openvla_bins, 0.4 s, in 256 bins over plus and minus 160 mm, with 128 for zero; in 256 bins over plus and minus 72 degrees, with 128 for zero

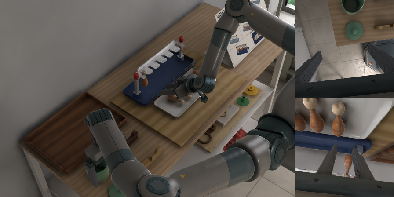R 85 -41 1878, -58 8 81, -64 57 -52, 40. L -132 248 1395, 3 69 72, 66 -56 51, 128. Base. Camera 1415, -3 -69 -72

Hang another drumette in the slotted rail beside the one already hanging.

161 139 130 125 129 125 81 128 128 128 128 128 128 255 128 128 128
